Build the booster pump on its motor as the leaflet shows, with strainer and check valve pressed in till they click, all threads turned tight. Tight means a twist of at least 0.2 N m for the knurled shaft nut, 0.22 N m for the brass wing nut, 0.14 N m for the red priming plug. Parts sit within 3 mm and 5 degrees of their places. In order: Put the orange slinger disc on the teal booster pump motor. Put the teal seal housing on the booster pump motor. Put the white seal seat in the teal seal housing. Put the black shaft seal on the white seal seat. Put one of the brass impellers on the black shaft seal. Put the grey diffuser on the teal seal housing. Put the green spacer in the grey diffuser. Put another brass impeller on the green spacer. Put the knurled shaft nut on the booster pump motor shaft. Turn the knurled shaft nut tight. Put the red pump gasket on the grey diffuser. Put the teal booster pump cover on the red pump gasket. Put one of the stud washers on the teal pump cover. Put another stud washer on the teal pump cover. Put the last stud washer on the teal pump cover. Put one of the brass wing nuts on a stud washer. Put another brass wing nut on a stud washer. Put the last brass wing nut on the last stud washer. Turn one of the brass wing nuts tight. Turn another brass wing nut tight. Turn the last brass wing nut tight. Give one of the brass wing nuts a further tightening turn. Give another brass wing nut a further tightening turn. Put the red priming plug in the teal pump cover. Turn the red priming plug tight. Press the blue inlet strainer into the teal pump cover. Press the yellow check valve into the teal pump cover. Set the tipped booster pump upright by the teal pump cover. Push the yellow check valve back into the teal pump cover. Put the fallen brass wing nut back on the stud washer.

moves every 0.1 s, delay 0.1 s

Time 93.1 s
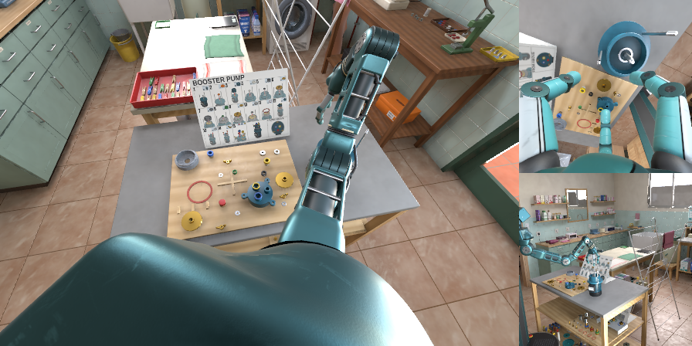C557 R554610375500600500508500400080t500450652i541524653m459524653e537597312 E534557

R461500519500493500500t500511500i489494500m511494500
R463507518500493500500t500512500i489494500m511494500
R467518516500494500500t500512500i490494500m510494500
R473530513500495501500t500512500i495497500m505497500
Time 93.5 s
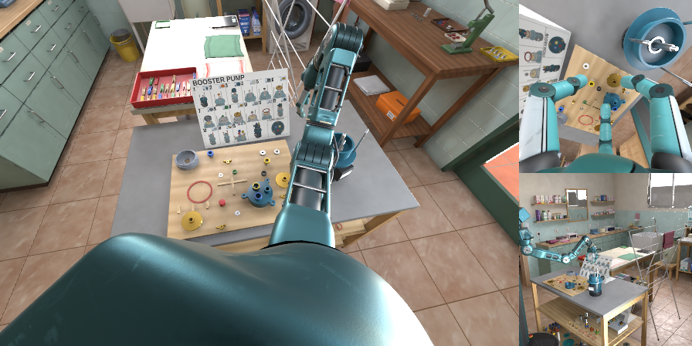C557 R538613383501600500518500402054t500461653i529517653m471517653e528596316 E534557

R480537509500496501500t500502500i496498499m503498499
R484541507t500509497i487493495m512493495
R486541506501498500500t500504500i498499500m501499500
R486542506501498500500t500508498i493496497m508496497
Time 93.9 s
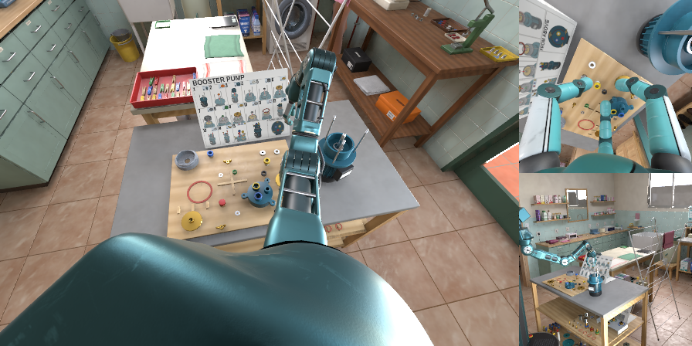C557 R529628387500600499522499403034t500471651i520511651m480512651e522602315 E534557

R487542505501498500500t500498501i505503502m495503502
R488543505500498500500t500499501
R488542505500498500500
R488542505501498500500
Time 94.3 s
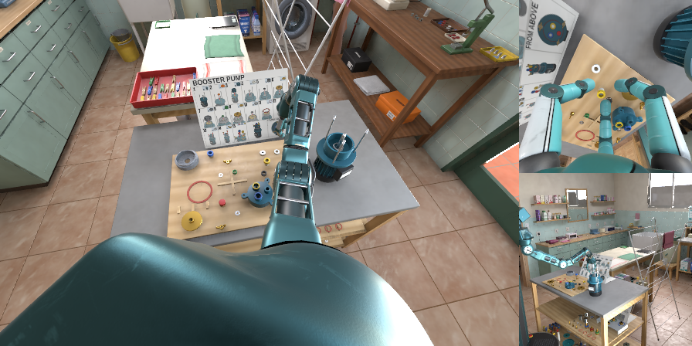C557 R524647390500600499526499403036t500472652i522513652m478513652e518609311 E534557

R489542504501498500500
R489540504
R490535504501499500500
R493527503
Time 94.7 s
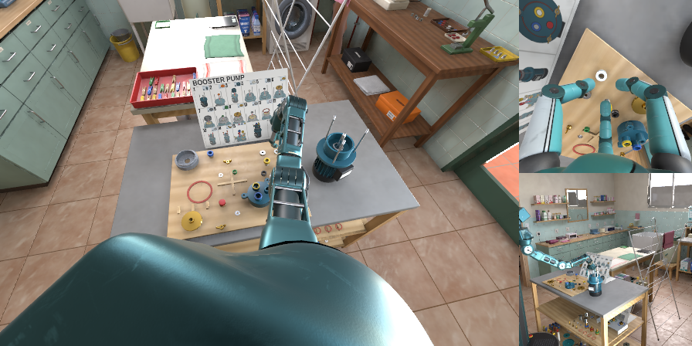C557 R519664392500600500528500404038t500473653i523513652m476514652e515612310 E534557

R495519502500499500500
R498509501
R499503500
R500500500
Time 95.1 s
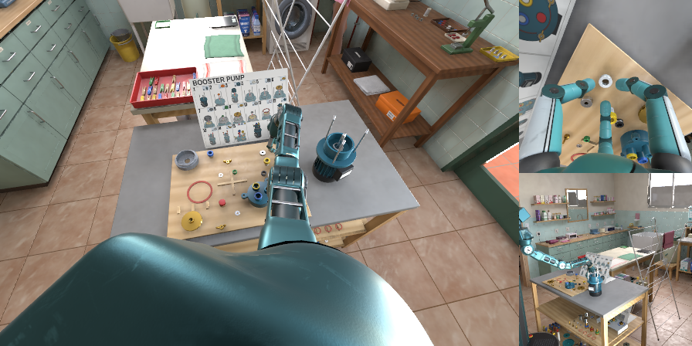C557 R517671392500600499529499404038t500473653i523513652m476514652e514612310 E534557

hold
R500501500
R500510500
R500519500
R501520500
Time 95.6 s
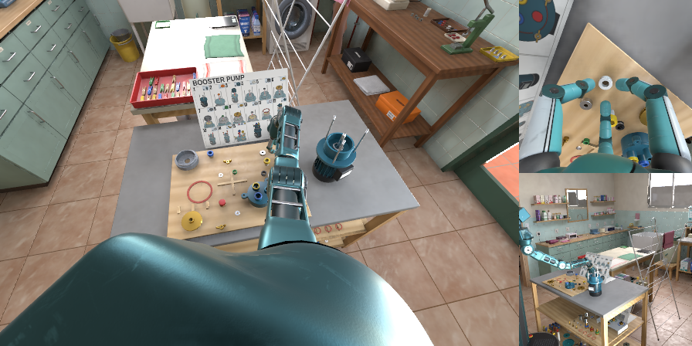C557 R517674392500600500529500404038t500473653i523513652m476514652e514612310 E534557

R501515500
R500508500
hold
hold
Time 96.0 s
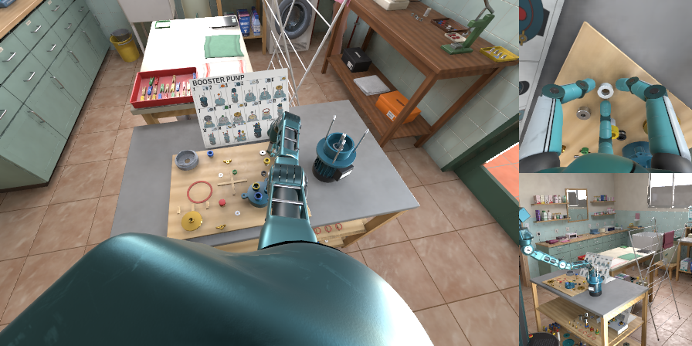C557 R517679392500600500529500404038t500473652i523513652m476514652e514611311 E534557

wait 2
Rt500505500i496498500m504498500
hold
Rt500505500
Rt500505500i496498500m504498500
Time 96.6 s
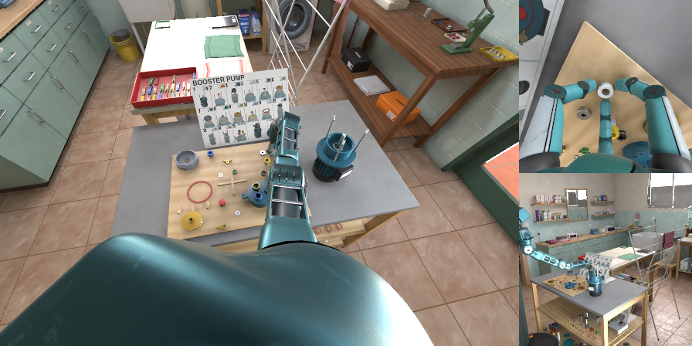C557 R517679392500600500529500404032t500476652i521512652m479512652e514611311 E534557

Rt500505500i496498500m504498500
Rt500505500i496498500m504498500
Rt500505500i496498500m504498500
Rt500501500i499499500m501500500
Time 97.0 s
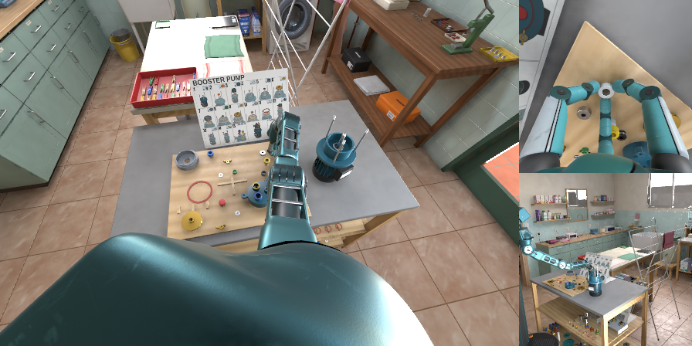C557 R517679392500600500529500404023t500481653i517510653m482510653e514611311 E534557

Rt500504498i495497498m505497498
Rt500507496i491495495m509495495
Rt500509496i489494494m511494494
Rt500508496
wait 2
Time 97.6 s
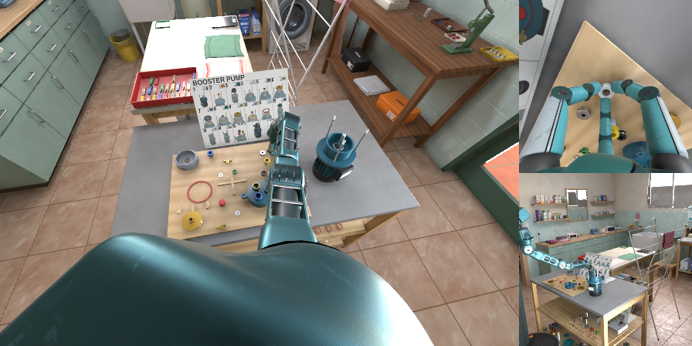C557 R517679392500600500529500404020t500483652i516509652m484510652e514611311 E534557

R502490499
R504477499
R509463497501501500500
R513455494500502500500
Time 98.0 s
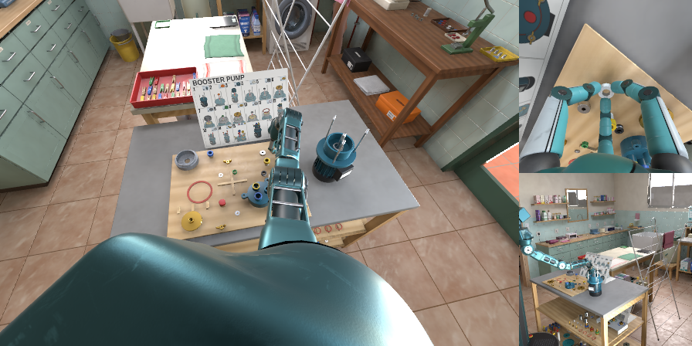C557 R518673392500600500529500404020t500483652i516509652m484510652e514612310 E534557

R518452492500502500500
R520450492500502500500
R521450491499503500500
R522449491499503500500
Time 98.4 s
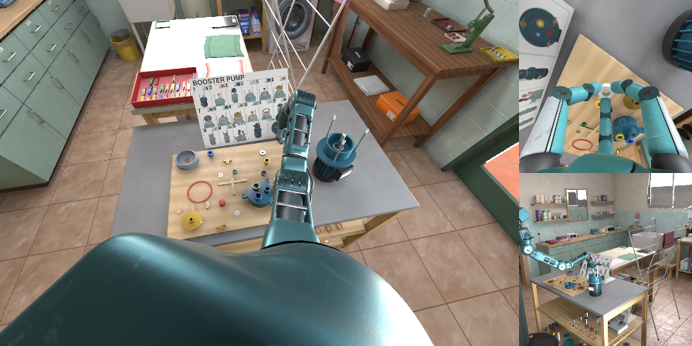C557 R526652388500600501526501403020t500483652i516509652m484510652e518614308 E534557

R522450491499503500500
R522450491499503500500
R522450490499503500500
R524451489500504500500
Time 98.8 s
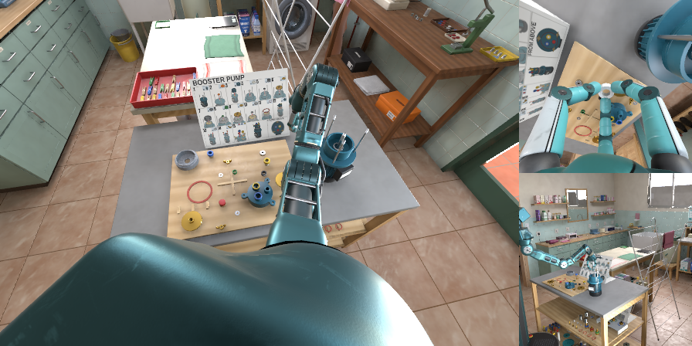C557 R535631384500600500521500402020t500483652i516509652m484510652e523608311 E534557

R527453488500505500500
R530458486499506500500
R537471483499508500500
R544484480499510500500
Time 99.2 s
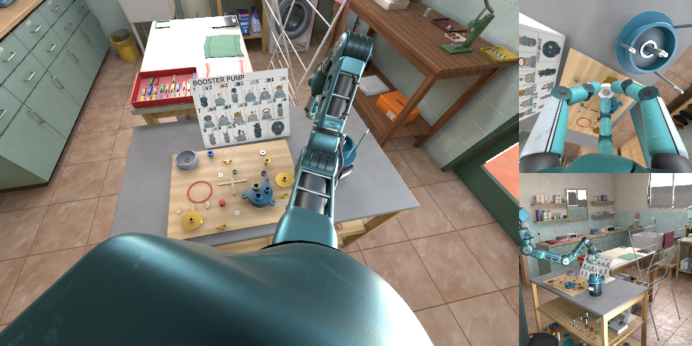C557 R547612379500600500513500401020t500483652i516509652m484510652e531598314 E534557

R546496478500509500500
R545503479500508500500
R535506483500506500500
R525505489500504500500
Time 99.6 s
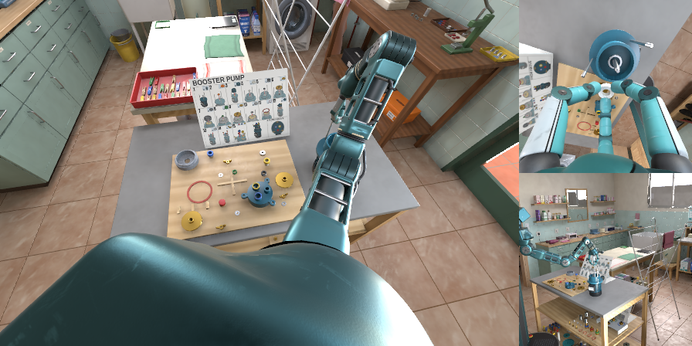C557 R566611370500600500500500400020t500483652i516509652m484510652e541597310 E534557

R512503495
hold
hold
hold
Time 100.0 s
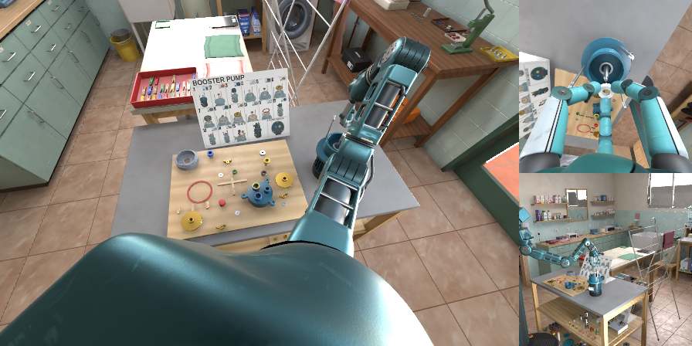C557 R571612368500600500498500400020t500483652i516509652m484510652e545598307 E534557

hold
R500511499
R500522499
R500526500
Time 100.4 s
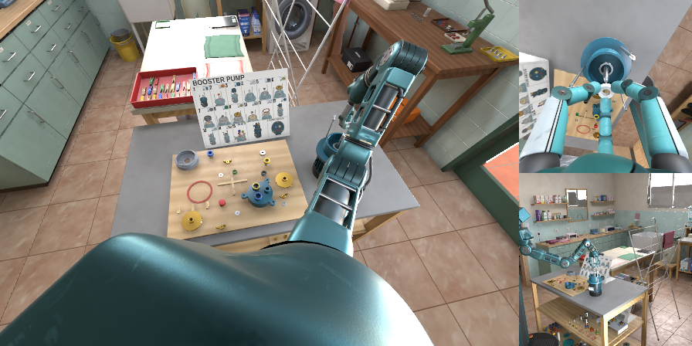C557 R571615368500600500498500400020t500483652i516509652m484510652e545599307 E534557

R500523501
R500518500
R500512499
hold
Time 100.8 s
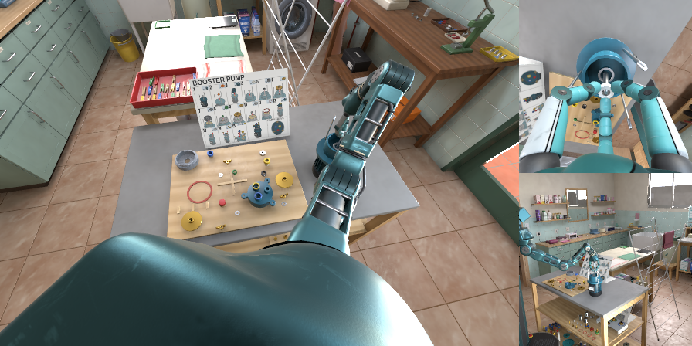C557 R571624368500600500498500400020t500483652i516509652m484510652e543605304 E534557

R500501500t500507497i490496495m511494494
Ri490496495
Ri490496495
R500502500i490496496m511494495
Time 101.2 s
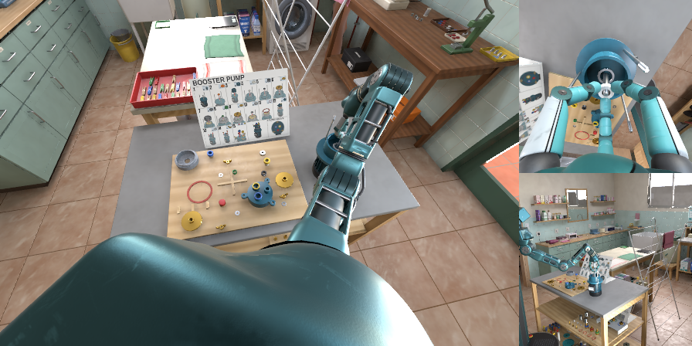C557 R571625368500600500498500400020t500483652i516509652m484509652e543606304 E534557

R500509500i490496496
R500518500i490496496
R500525500i490496495
R500526500i490496495
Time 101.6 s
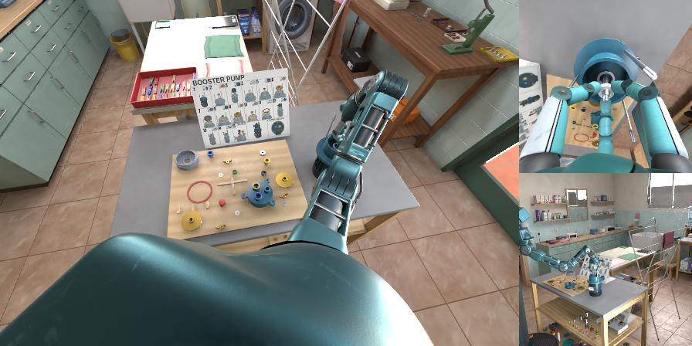C557 R571630368500600500498500400020t500483652i516509652m484510652e542608303 E534557

R500521500i490496495
R500513500i490496495
R500506500i490496495
Ri490496495
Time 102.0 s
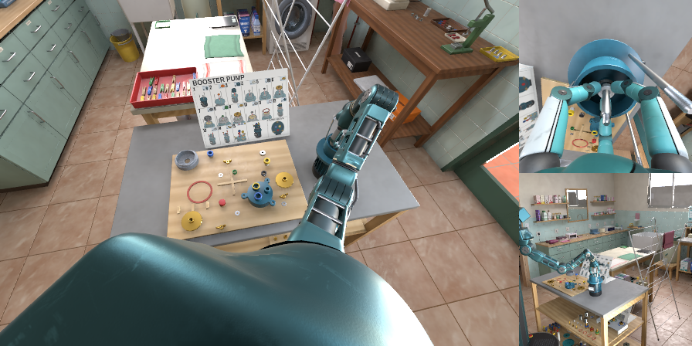C557 R571638368500600500498500400020t500483652i516509652m483510652e541612301 E534557

Ri490496496
Ri490496496
Rt500505498i492497497m508495496
Rt500502499i497499499m503498499
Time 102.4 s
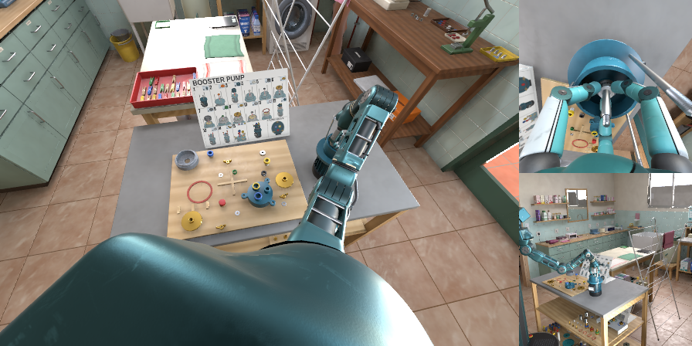C557 R571638368500600500498500400020t500483652i516509652m483510652e541612301 E534557

Rt500499500i500500499m499500500
Rt500499500i501501500m499501500
Rt500499500
hold
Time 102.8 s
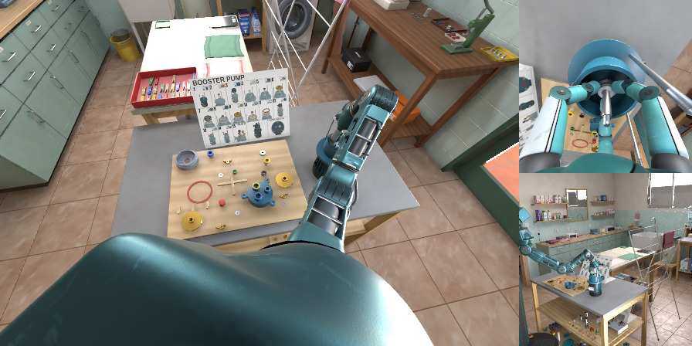C557 R571638368500600500498500400023t500481652i517510652m482510652e541612301 E534557

R500499499
R500494499
R500490500i501501500
R500487500
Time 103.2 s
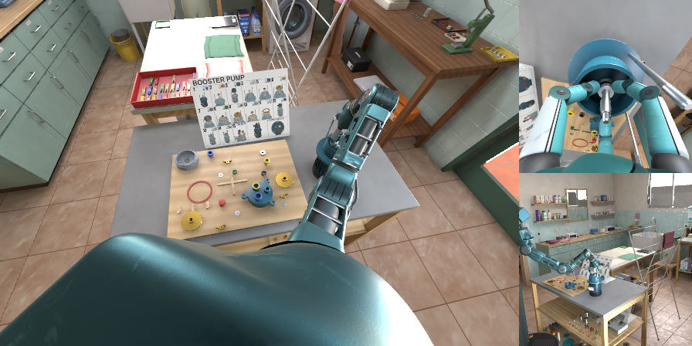C557 R571636368500600500498500400024t500481652i517510652m482511652e541612301 E534557

R500489500
R500493500t500499500
Rt500498500
hold
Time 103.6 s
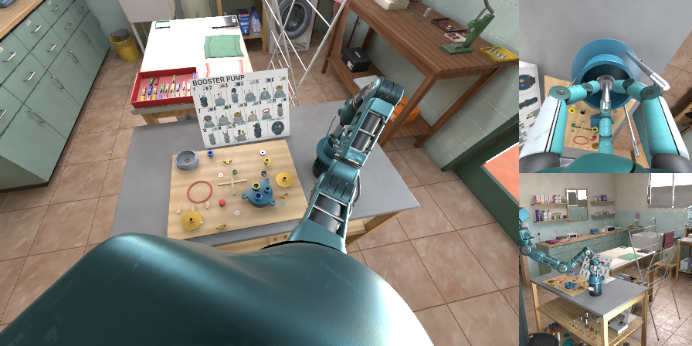C557 R571633368500600500498500400024t500481652i518510652m482510652e542610302 E534557

hold
Rt500496500i503502500m497502500
Rt500491500i508504500m492504500
Rt500490500i509505500m491505500
hold
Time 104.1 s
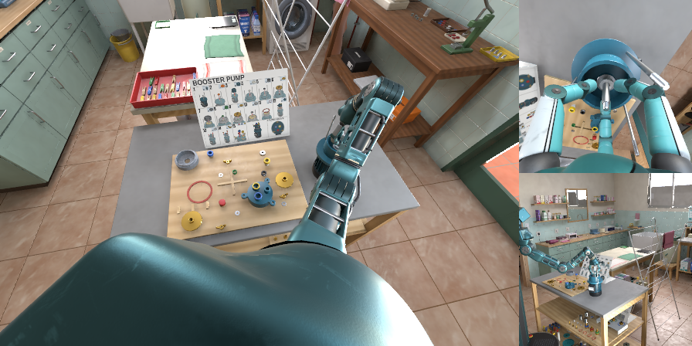C557 R571633368500600500498500400035t500474652i522513652m478513652e542610302 E534557

hold
hold
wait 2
R500501500
R500503499
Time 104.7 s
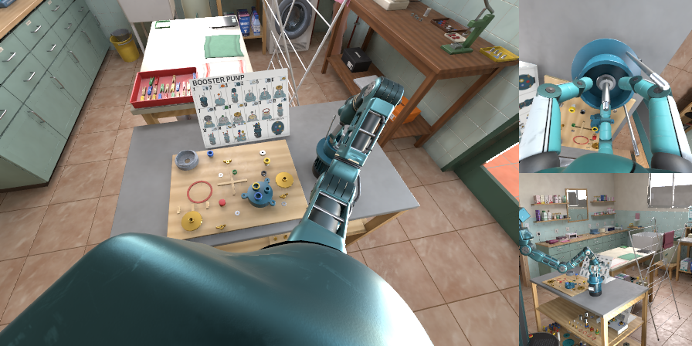C557 R571633368500600500498500400046t500469652i527516652m473516652e542610302 E534557

R500506499
R500507500
R501506501
R502503503
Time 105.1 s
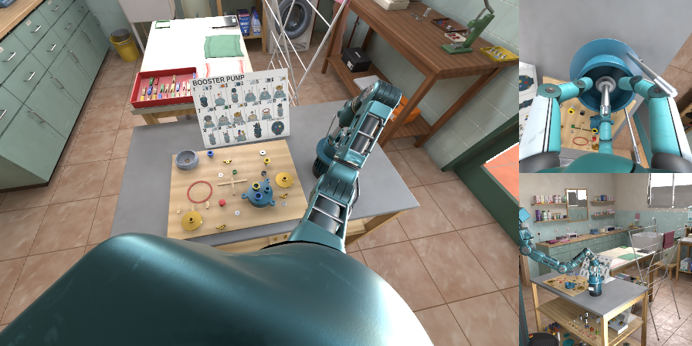C557 R571635368500600500498500400046t500469652i527516652m473516652e541611301 E534557

R503501504
R502500503
R502500503i500500501
hold
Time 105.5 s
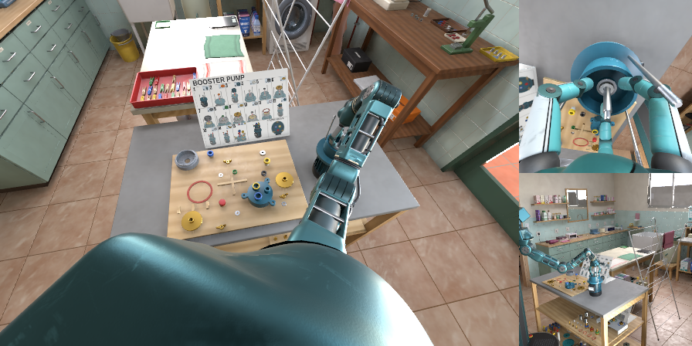C557 R572635369500600500498500400045t500470652i527516652m473516652e542610302 E534557

R501500501t500498501
R499500499
R498499497t500497501
R497495496t500497501
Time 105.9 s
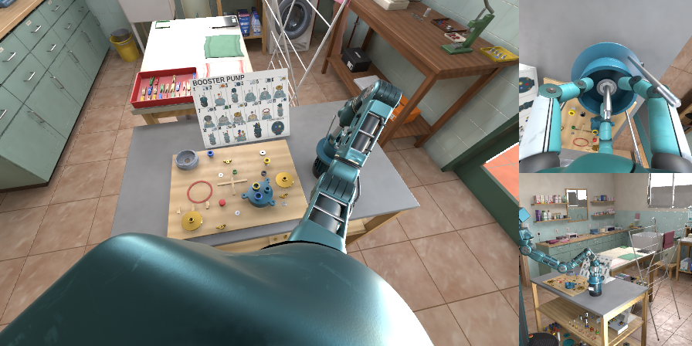C557 R571635369500600500498500400046t500469652i527516653m473516652e542610302 E534557

R497491496t500499500
R498493497t500501500
hold
R500500500
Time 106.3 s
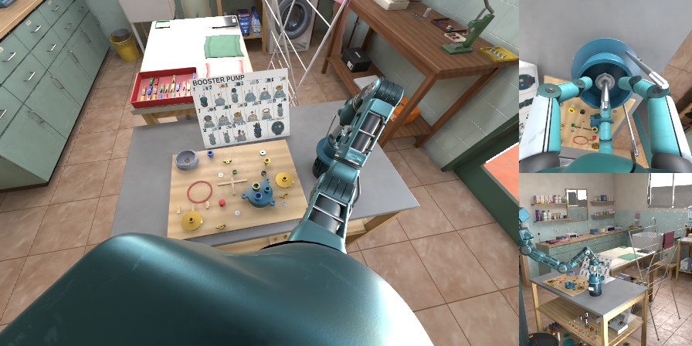C557 R571633368500600501498501400047t500468653i527516653m473516652e542610302 E534557

hold
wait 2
R500487500t500505500i496498500m504498501
R500473500
R500458500m504498500
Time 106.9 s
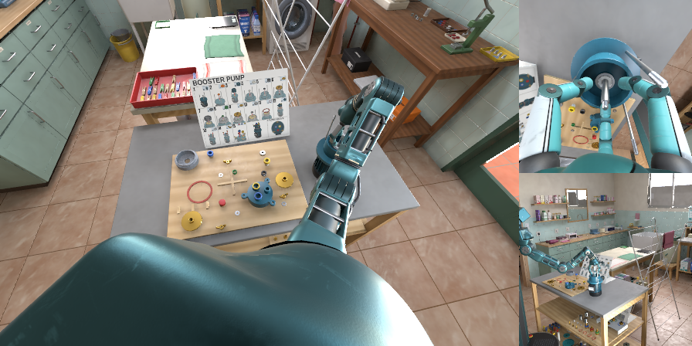C557 R571631368500600500498500400045t500470653i527515653m473516652e542609302 E534557

R497452500499499500500t500507498i491495497m508495497
R480460501499494500500t500501500i499499500m501499500
R460476502500488500500t500499500
R447489502500484500500
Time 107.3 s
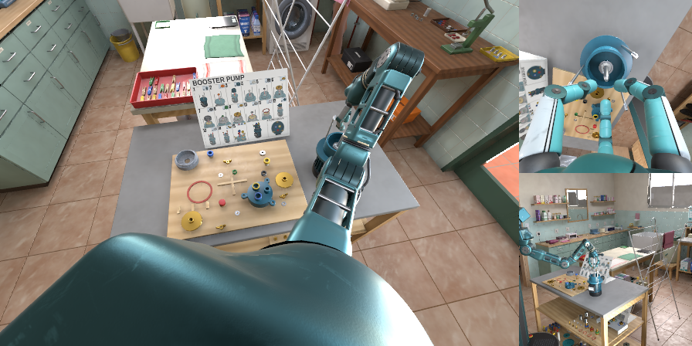C557 R567613368500600500502500400030t500477652i520511651m480512651e543600308 E534557

R444497502500483500500m499501500
R446509502499484500500
R451521501499486501500
R457533500500489501500
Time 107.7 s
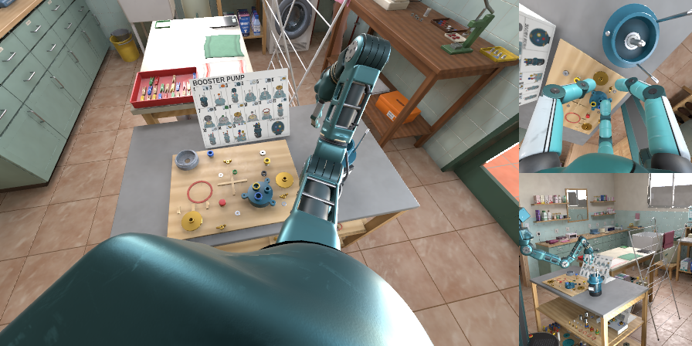C557 R545612369501600500525500403035t500474652i522513653m478513653e533604310 E534557

R463542498500492501500
R467546495500494500500
R469547495500495500500
R470548495500496500500
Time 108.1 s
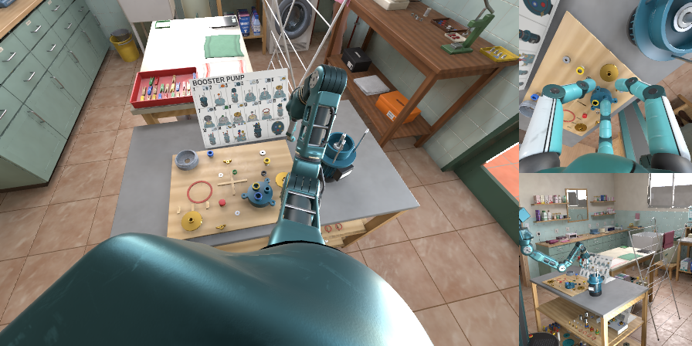C557 R528628368500600500538500407036t500474652i522513653m477513652e522616305 E534557

R470549494500496501500
R470549494500496501500
R471548494500497500500
R472547494500497500500
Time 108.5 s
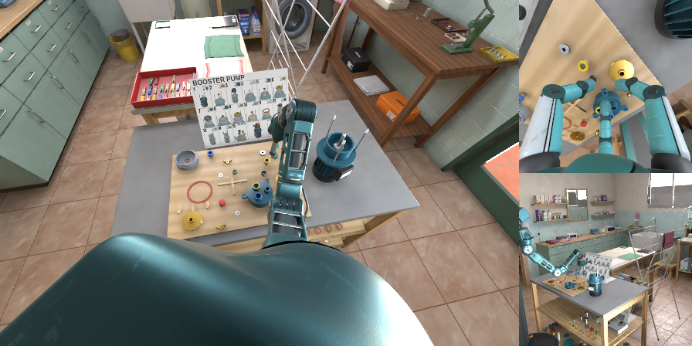C557 R515649365500600500544500410036t500474652i522513653m477513652e514628295 E534557

R473545494501497500500
R479536495501497500500
R485525496
R492513498
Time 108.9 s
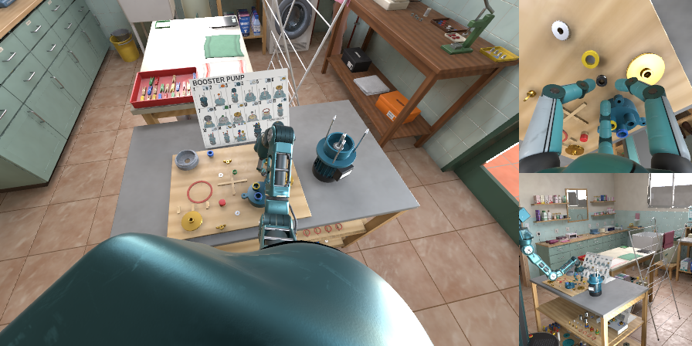C557 R504668363501600500547500412036t500474652i522513653m477513652e508635286 E534557

hold
hold
hold
hold
R501510500
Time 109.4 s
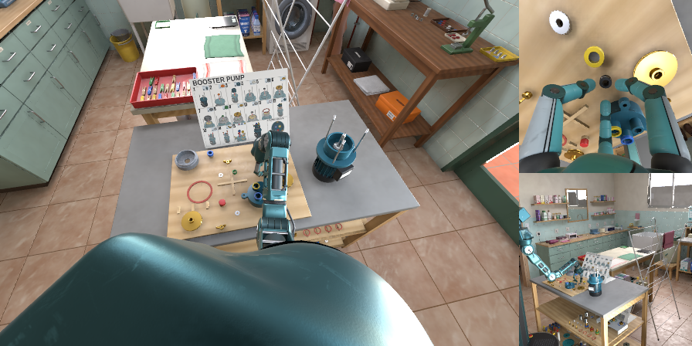C557 R502671362500600500548500412036t500474652i522513653m477513652e507636285 E534557

R501519501
R500520500
R500515500
R500509500
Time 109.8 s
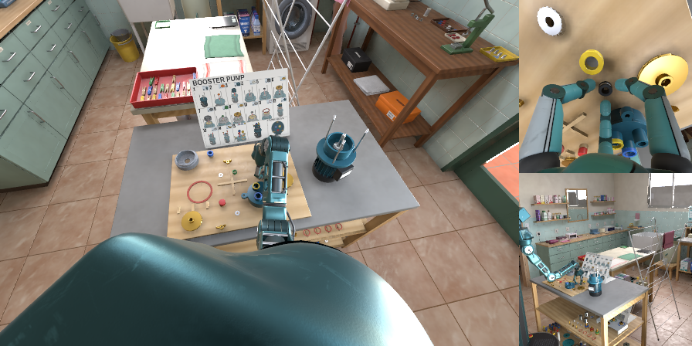C557 R502678362500600500548500412036t500474652i522513653m477513652e507637283 E534557

hold
hold
Rt500503500i498499500m502499500
Rt500505500i496497500m504498500
Rt500505500
